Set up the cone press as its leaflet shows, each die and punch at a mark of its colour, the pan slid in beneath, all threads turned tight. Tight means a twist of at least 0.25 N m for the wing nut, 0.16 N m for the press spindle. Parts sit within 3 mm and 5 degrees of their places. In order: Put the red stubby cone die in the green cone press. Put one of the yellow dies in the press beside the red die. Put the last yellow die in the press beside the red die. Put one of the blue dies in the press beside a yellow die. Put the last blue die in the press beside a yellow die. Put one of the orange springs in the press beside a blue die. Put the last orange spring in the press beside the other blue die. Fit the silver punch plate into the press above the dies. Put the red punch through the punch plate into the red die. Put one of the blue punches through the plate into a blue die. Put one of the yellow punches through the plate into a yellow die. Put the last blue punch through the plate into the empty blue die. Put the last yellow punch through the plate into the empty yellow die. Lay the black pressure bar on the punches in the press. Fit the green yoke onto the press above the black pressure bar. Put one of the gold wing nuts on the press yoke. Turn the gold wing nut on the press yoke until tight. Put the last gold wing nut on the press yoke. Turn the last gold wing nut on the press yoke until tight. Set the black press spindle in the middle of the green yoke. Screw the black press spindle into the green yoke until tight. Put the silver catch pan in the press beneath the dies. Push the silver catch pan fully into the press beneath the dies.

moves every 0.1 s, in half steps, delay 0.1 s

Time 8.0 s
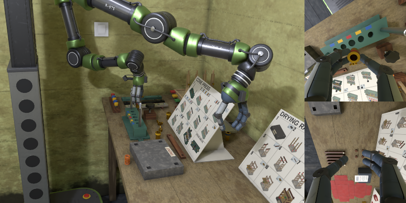C521 R570606472500600500594500533034t500474646i512525647m488525647e507534511 L489642609500600496528504596020t500517645i512480647m488480647e409593637

hold
L496512500
hold
hold
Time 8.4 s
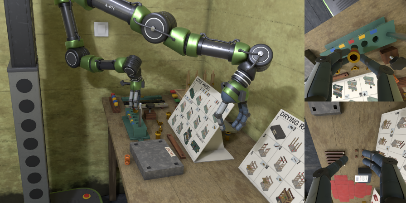C521 R570607473499600500594500533034t500474646i512525647m488525647e507534511 L487647608500600496528504596020t500517645i512480647m488480647e407593637

hold
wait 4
L498520499501500503500
L499538497
L499540497501500503500
